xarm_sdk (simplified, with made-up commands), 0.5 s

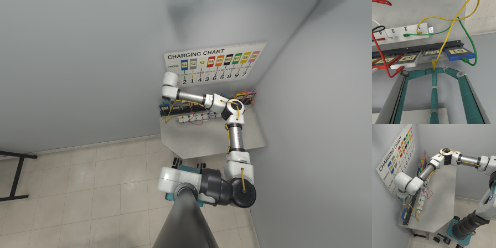R 558 203 178, 20 5 -98, 29 95 10, 0, tips 0 -6 200, 6 4 201, -2 3 200. Base. Camera 39 9 1078, 35 7 -93, 20 -98 0
arm.set_servo_cartesian([557.9, 202.6, 178.5, 173.9, 10.3, 161.8])
arm.set_gripper_position(0)
arm.move_thumb(0.0, -6.0, 200.3)
arm.move_index(6.2, 3.9, 200.9)
arm.move_middle(-2.0, 3.1, 199.8)
base.move(0.0, 0.0, 0.0)

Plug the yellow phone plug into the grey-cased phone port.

arm.set_servo_cartesian([551.9, 199.4, 180.2, 175.8, 7.7, 162.1])
arm.set_gripper_position(39)
arm.move_thumb(0.0, 7.0, 195.4)
arm.move_index(-10.7, -6.2, 193.7)
arm.move_middle(10.5, -5.7, 194.0)
base.move(-0.1, 0.0, 0.0)
